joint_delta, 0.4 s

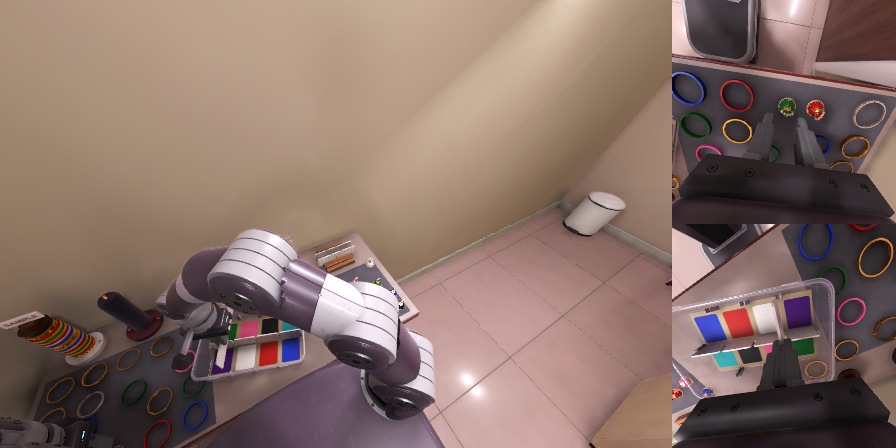R joints -50 31 20 86 0 44 67, 345 145 973, 0 -1 -100, 30 96 -1, 2. L joints 52 22 20 121 0 17 -53, 247 430 927, -1 -1 -100, 3 100 -1, 31. Torso joints 735. Base. Camera 15 -34 1615, 64 -32 -70, -44 -90 0

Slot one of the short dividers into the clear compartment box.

R501537524492502442498498 B500500500
